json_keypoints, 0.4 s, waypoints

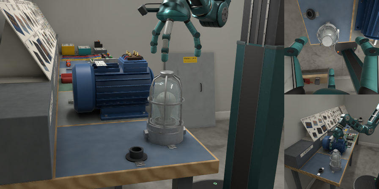R 479 229 267, -1 -2 -100, -70 -72 2, 140, tips 0 -79 153, 68 39 152, -68 39 153. Base. Camera 930 1007 387, -40 -88 -27, -91 41 2
{"arm": {"points": [479.6, 231.3, 386.5, 534.7, 286.2, 264.9, 423.2, 171.0, 268.1], "thumb": [0.0, -79.1, 152.8], "index": [67.9, 39.2, 152.5], "middle": [-67.5, 39.0, 152.5]}, "base": [0.0, 0.0, 0.000]}

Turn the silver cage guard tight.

{"arm": {"points": [457.4, 217.5, 417.7, 511.6, 276.8, 297.9, 405.5, 157.1, 297.5], "thumb": [0.0, -78.0, 152.8], "index": [68.0, 39.0, 152.6], "middle": [-67.6, 39.5, 152.5]}, "base": [-0.1, 0.0, 0.000]}
